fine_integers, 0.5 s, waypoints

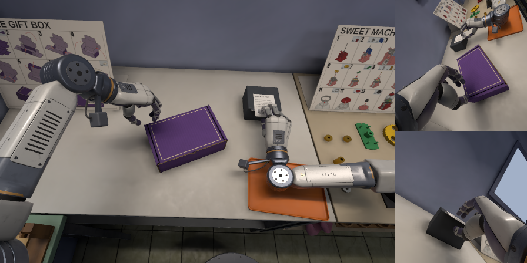R 605 -239 76, 80 -33 -50, 46 -19 87, 28, tips 15 25 125, 24 68 126, 6 68 126, -10 40 66, -22 39 60. L 651 149 161, 0 0 -100, -18 98 0, 29, tips 15 -25 124, 23 -69 125, 6 -68 125, -10 -40 66, -21 -39 60. Camera 314 118 631, 47 -18 -87, -31 -95 3
60495,-23867,7634,18019,12151,7025,2799,1505,2534,12456,2366,6824,12583,609,6841,12563,-1001,4020,6631,-2153,3902,5988,65067,14923,16119,2838,-31280,-16,2855,1500,-2519,12408,2340,-6906,12509,604,-6843,12485,-1015,-4033,6622,-2108,-3903,5978

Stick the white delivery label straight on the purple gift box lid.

60397,-23841,7635,18018,12152,7027,622,1518,3583,12459,2371,5460,12594,608,5670,12570,-1009,3961,6574,-2115,3903,6013,65054,14927,16109,2838,-31281,-17,2886,1515,-2497,12404,2340,-6873,12508,602,-6860,12492,-1020,-4034,6632,-2125,-3899,5969
